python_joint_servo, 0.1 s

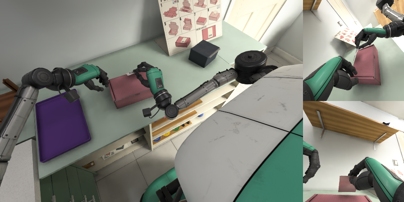R joints 90 35 -106 122 147 94 -50, 549 -21 1043, 92 26 -30, 38 -36 85, 0, tips 15 42 123, 24 50 125, 6 56 124, -10 43 56, -22 42 51. L joints 96 55 -78 92 117 -56 -37, 563 129 1030, 10 -23 -97, -37 90 -25, 8, tips 15 -36 125, 21 -58 125, 4 -58 125, -13 -59 122, -27 -61 109. Torso joints 224. Base. Camera 144 133 1464, 49 -26 -83, -50 -86 -3
right.servo_j([1.562, 0.606, -1.848, 2.122, 2.566, 1.644, -0.876])
right.gripper.move(0.000)
right.move_thumb(0.015, 0.042, 0.123)
right.move_index(0.024, 0.050, 0.125)
right.move_middle(0.006, 0.056, 0.124)
right.move_ring(-0.010, 0.043, 0.056)
right.move_little(-0.022, 0.042, 0.051)
left.servo_j([1.677, 0.960, -1.367, 1.612, 2.047, -0.979, -0.651])
left.gripper.move(0.008)
left.move_thumb(0.015, -0.036, 0.125)
left.move_index(0.021, -0.058, 0.125)
left.move_middle(0.004, -0.058, 0.125)
left.move_ring(-0.013, -0.059, 0.122)
left.move_little(-0.027, -0.061, 0.109)
torso.move(0.224)
base.move(0.000, 0.000, 0.000)

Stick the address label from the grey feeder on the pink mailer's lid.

right.servo_j([1.524, 0.599, -1.831, 2.107, 2.544, 1.649, -0.879])
right.move_thumb(0.018, 0.052, 0.119)
right.move_index(0.021, 0.040, 0.121)
right.move_middle(0.006, 0.052, 0.122)
right.move_ring(-0.011, 0.042, 0.056)
right.move_little(-0.021, 0.041, 0.052)
left.servo_j([1.680, 0.913, -1.370, 1.554, 2.054, -1.005, -0.674])
left.gripper.move(0.000)
left.move_thumb(0.015, -0.042, 0.124)
left.move_index(0.021, -0.054, 0.125)
left.move_middle(0.004, -0.054, 0.125)
left.move_ring(-0.013, -0.053, 0.122)
left.move_little(-0.027, -0.057, 0.109)
torso.move(0.226)
